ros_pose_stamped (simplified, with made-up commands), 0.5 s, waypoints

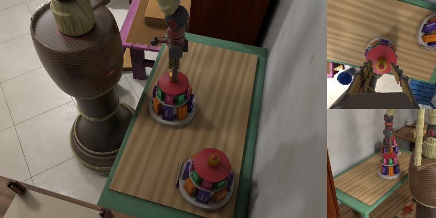R 475 126 1045, 0 0 -100, 65 -76 0, 58. Base. Camera 956 -513 1986, -35 42 -84, 76 65 0
pose: {position: {x: 0.4750, y: 0.1262, z: 1.0452}, orientation: {x: 0.939, y: 0.343, z: 0.001, w: 0.002}}
gripper: {position: 0.0577}
base: {forward: 0.0000, left: 0.0000, turn_left: 0.000}

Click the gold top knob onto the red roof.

pose: {position: {x: 0.4450, y: 0.1184, z: 1.1183}, orientation: {x: 0.939, y: 0.343, z: 0.001, w: 0.002}}
